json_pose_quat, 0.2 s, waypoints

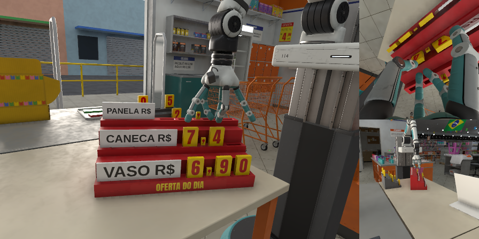R 504 -6 185, 1 2 -100, -31 -95 -2, 19, tips 0 -18 146, 94 -30 143, 10 14 146, -10 14 146, -99 -32 141. Base. Camera 924 474 338, -50 -82 -26, -86 51 6
{"arm": {"position": [0.504, -0.006, 0.185], "rotation": [0.010, -0.987, 0.159, -0.001], "gripper": 0.019, "thumb": [0.000, -0.018, 0.146], "index": [0.094, -0.030, 0.143], "middle": [0.010, 0.014, 0.146], "ring": [-0.010, 0.014, 0.146], "little": [-0.099, -0.032, 0.141]}, "base": [0.000, 0.000, 0.000]}

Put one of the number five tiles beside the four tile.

{"arm": {"position": [0.515, -0.027, 0.217], "rotation": [0.007, -0.989, 0.147, -0.001], "gripper": 0.021, "index": [0.107, -0.034, 0.134], "little": [-0.107, -0.035, 0.134]}}
